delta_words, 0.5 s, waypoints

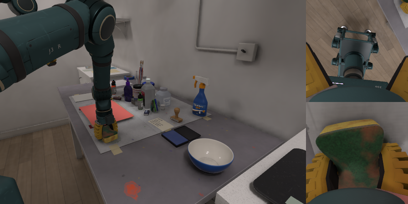R -209 410 664, 0 100 -1, 74 0 67, 49. L -428 99 633, 0 100 0, 98 0 -21, 87. Camera 427, 0 36 93, 100 0 0

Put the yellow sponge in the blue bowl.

R right 37 down 2 away 3 tipaway 0 close 3 L right 0 open 1
